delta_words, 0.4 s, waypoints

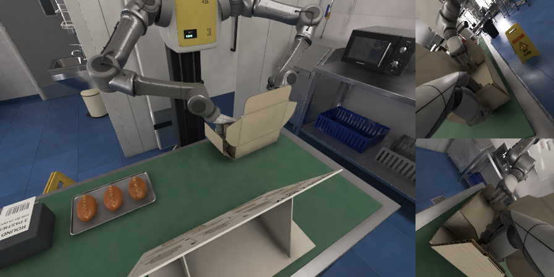R 82 505 601, 16 94 -31, 87 1 50, 0, tips 17 42 134, 25 57 135, 6 56 135, -11 54 129. L 264 525 750, 6 98 -18, 80 6 60, 6, tips 17 -40 133, 25 -61 135, 6 -64 135, -11 -66 130. Base. Camera 1420, -1 62 78, 100 2 0

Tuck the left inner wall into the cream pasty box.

R right 0t492523490i497486494m500497499r500498499 L right 1 down 8 away 1 tipaway 0 close 6t495496499i500502499m500501500r500501499 B500500500
